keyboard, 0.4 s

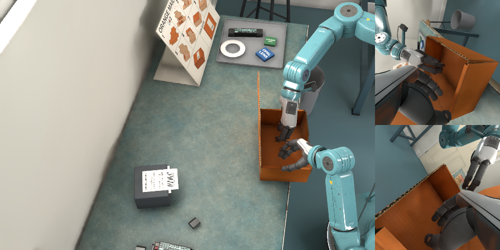R 263 1263 884, -26 96 -2, -8 -4 -100, 27, tips 15 26 124, 21 69 125, 4 69 125. L 249 1196 726, -65 76 0, -8 -7 -99, 32, tips 15 -23 124, 21 -70 125, 4 -70 125. Base. Camera 2114, -4 80 59, 100 5 0

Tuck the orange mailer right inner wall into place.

R> a2 r53 w35 i4 j15 z5
